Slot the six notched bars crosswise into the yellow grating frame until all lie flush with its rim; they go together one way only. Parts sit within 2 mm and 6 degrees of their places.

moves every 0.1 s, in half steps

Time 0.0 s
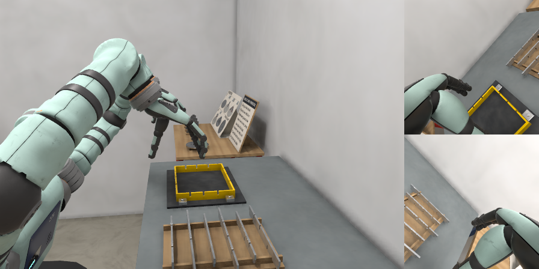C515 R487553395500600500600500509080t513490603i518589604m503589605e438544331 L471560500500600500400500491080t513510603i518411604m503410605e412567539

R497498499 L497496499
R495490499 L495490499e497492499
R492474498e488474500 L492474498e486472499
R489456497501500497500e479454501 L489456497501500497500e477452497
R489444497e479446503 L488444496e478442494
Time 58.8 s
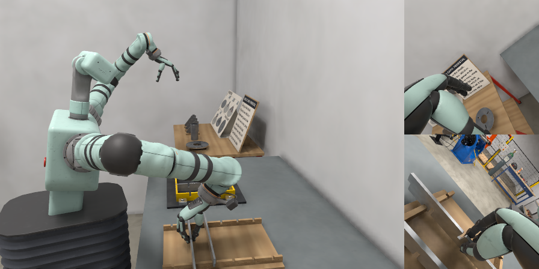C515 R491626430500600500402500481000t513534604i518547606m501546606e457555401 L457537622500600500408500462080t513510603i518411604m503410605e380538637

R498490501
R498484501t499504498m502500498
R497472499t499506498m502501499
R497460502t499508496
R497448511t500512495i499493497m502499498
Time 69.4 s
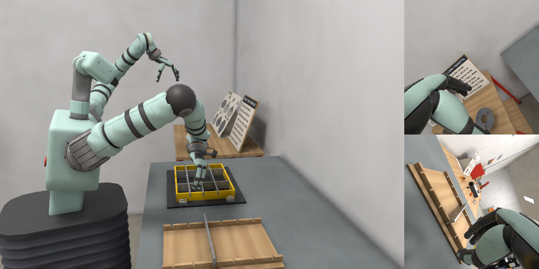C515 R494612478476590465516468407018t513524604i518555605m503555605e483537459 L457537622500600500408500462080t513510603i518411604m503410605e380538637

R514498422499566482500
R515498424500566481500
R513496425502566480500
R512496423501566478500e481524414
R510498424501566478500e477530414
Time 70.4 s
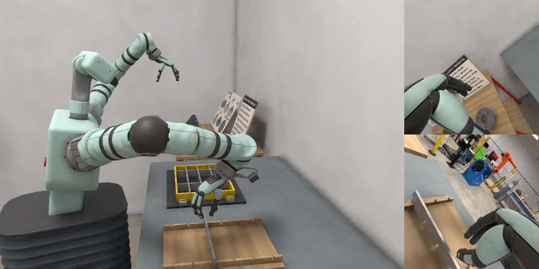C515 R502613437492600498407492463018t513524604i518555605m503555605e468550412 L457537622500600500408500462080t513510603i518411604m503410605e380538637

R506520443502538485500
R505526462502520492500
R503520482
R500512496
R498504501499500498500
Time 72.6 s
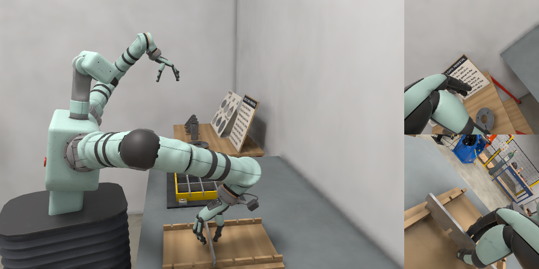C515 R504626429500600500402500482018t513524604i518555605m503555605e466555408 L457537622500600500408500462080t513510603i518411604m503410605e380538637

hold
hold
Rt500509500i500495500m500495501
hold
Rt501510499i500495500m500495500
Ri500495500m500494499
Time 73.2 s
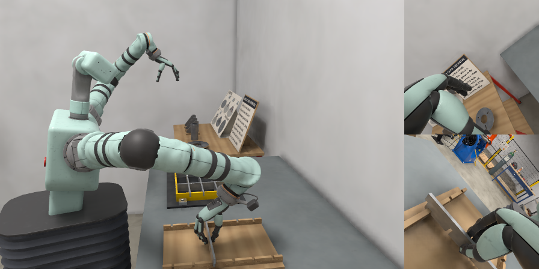C515 R504626429500600500402500482004t514533604i518550605m503550606e466555408 L457537622500600500408500462080t513510603i518411604m503410605e380538637

Rt501504499i500495499
Rt500506498i500494499
Rt500508498i500493499m501495499
Rt500510497m501494498
Rt500512496i499491497m501492497
Rt500514495i499492497m501492496
hold
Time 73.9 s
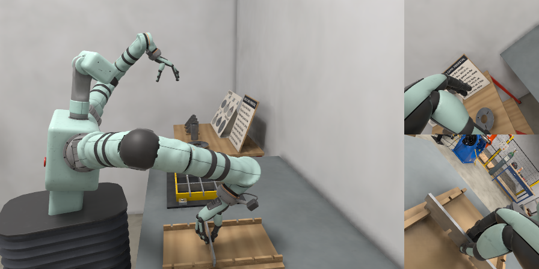C515 R504626429500600500402500482000t514534605i518547606m504546606e466555408 L457537622500600500408500462080t513510603i518411604m503410605e380538637

hold
R498492501
R498484501
R497472499
R497462499
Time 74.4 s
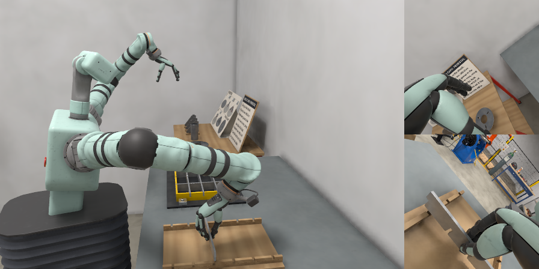C515 R504622429500600500402500482000t513534605i518547606m505546606e465554407 L457537622500600500408500462080t513510603i518411604m503410605e380538637

R496452505
R497444514
R498440543498494501500
R496442575499486503500
R495458601498470504500
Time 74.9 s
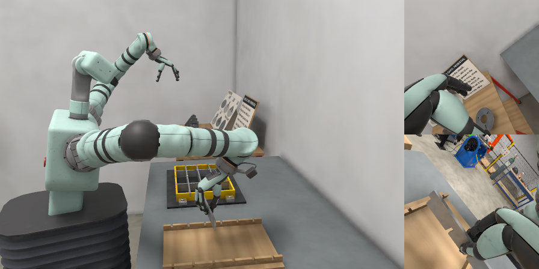C515 R503608441500600500404500474000t513534605i518547606m505546606e466550410 L457537622500600500408500462080t513510603i518411604m503410605e380538637

R495474617499454505500e556474574
R494486622500446507500
R491492622500444507500
R491496622501444506500
R493498621502444508500
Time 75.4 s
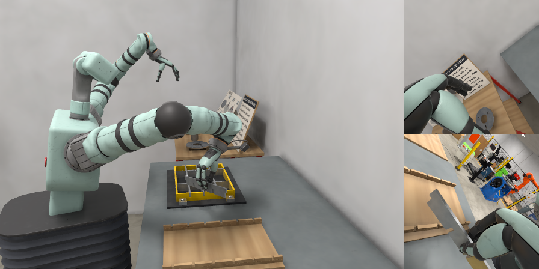C515 R502606475494600496430493429000t513534605i518547606m505546606e481545434 L457537622500600500408500462080t513510603i518411604m503410605e380538637

R493496621502444508500
R494496622504442507500
R496498621505442509500
R495498620505444509500
R495498620505444509500
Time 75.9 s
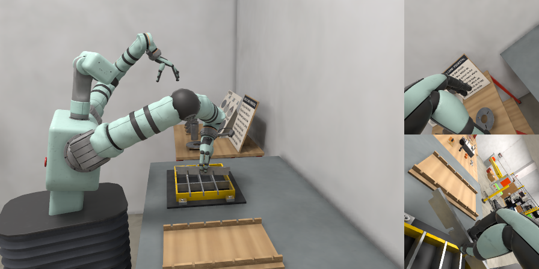C515 R501606509488599493478491403000t513534605i518547606m505546606e485541468 L457537622500600500408500462080t513510603i518411604m503410605e380538637

R495500620507444508500
R495506612507448508500
R497512600507454508500
R497520574505468504500
R498526548504484502500
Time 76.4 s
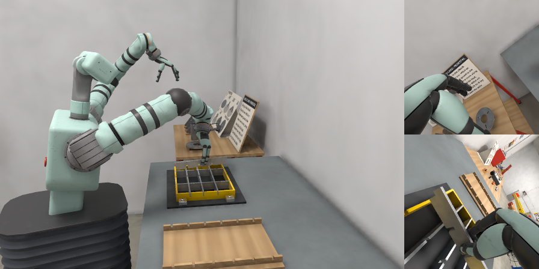C515 R499611536484598490518493402000t513534605i518547606m505546606e478544496 L457537622500600500408500462080t513510603i518411604m503410605e380538637

R500522523504494500500
R500512504
R501504497
hold
hold
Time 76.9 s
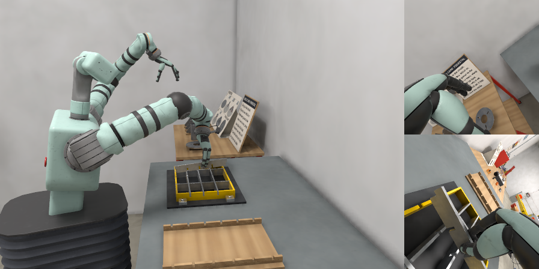C515 R500614538485598492519495402000t513534605i518547606m505546606e478547499 L457537622500600500408500462080t513510603i518411604m503410605e380538637

R498496497
hold
R500502496499500503500
R499506494499498505500
R499506494499498505500
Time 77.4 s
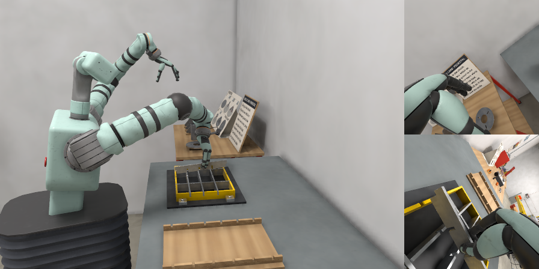C515 R500615538482598491520495402000t513534605i518547606m505546606e479548499 L457537622500600500408500462080t513510603i518411604m503410605e380538637

R499506494500500507500
R500508493501500509500
R500508493500498507500
R499506494500498507500
R500506496499500505500
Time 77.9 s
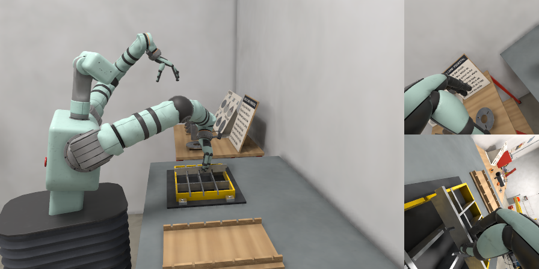C515 R500618537475596490522496402000t513534605i518547606m505546606e479550500 L457537622500600500408500462080t513510603i518411604m503410605e380538637

R500508496499500503500
R498506497
R498506497
R498506497
R498506497
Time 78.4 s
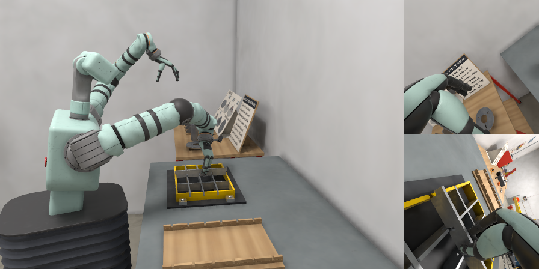C515 R500621537474596490522496402000t513534605i518547606m505546606e480553500 L457537622500600500408500462080t513510603i518411604m503410605e380538637

R498504497
R498504497
R498506497
R498506497
R498506497
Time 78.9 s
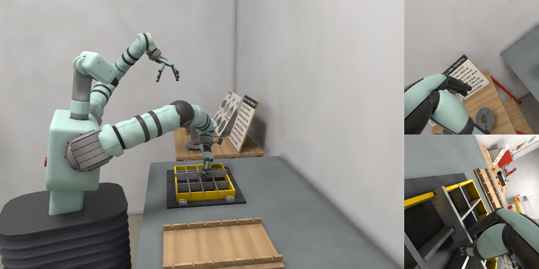C515 R500624537474596490522496402000t513534605i518547606m505546606e480554500 L457537622500600500408500462080t513510603i518411604m503410605e380538637

R498506497
R498506497
R498506497
R498506497
R498506497
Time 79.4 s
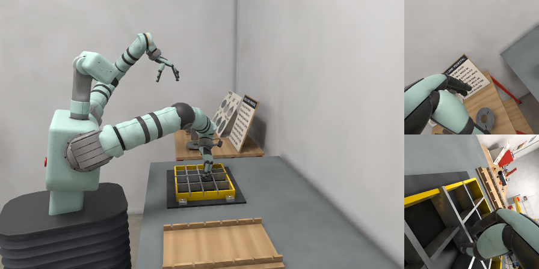C515 R500627537474596490522496402000t513534605i518547606m505546606e481556500 L457537622500600500408500462080t513510603i518411604m503410605e380538637

R498506497e504518502
R498502497
R498498497501500502500
hold
hold
R498498497t499502499i499494498m499500500
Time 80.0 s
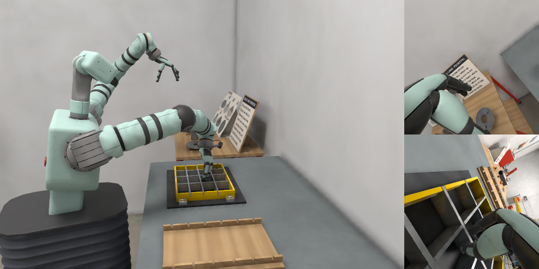C515 R500628537474596490522496402001t513533605i518547606m505546606e481558500 L457537622500600500408500462080t513510603i518411604m503410605e380538637

Rt500501500i500498500
Rt500499500i500501500m501500500
Rm501501500
Rt500499500i500502500m501502500
Rt500498500i500503500m500503500
Rt500495500i500505500m500505500
Rt500490499i500509499m499509499
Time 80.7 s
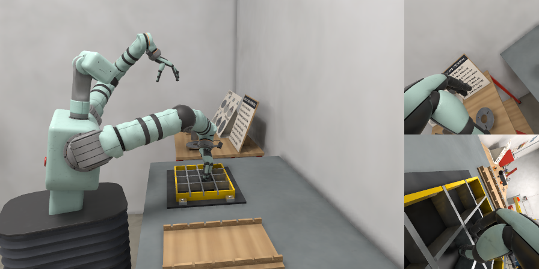C515 R500628537474596490522496402010t513529605i518552606m505551606e481558500 L457537622500600500408500462080t513510603i518411604m503410605e380538637

Rt500490499i500509499m499509499
hold
Rt499496500i500503500m499503500
R499498498
hold
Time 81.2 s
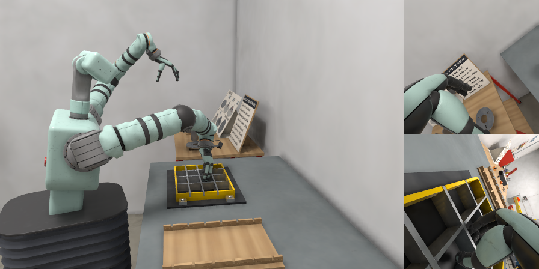C515 R500628537474596490522496402027t513520604i518559605m504559605e481558500 L457537622500600500408500462080t513510603i518411604m503410605e380538637

R498488497
R497476495
R495464496
R493452497
R485440495
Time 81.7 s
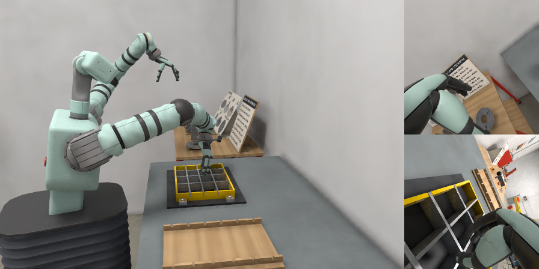C515 R499619537474596490522496402027t512519604i518559605m504559605e480553499 L457537622500600500408500462080t513510603i518411604m503410605e380538637

R480430493
R473424493
R465426493
R465434493
R468444493
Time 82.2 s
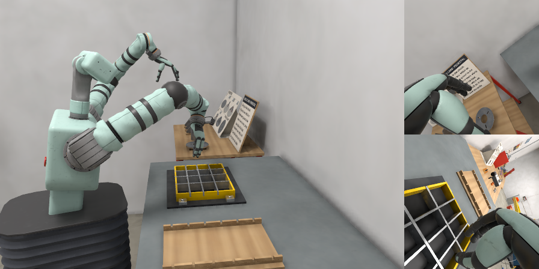C515 R491600535474596490522496402027t512519604i518559605m504559605e476538496 L457537622500600500408500462080t513510603i518411604m503410605e380538637

R474458495
R479472496
R488484496
hold
hold
R498498497
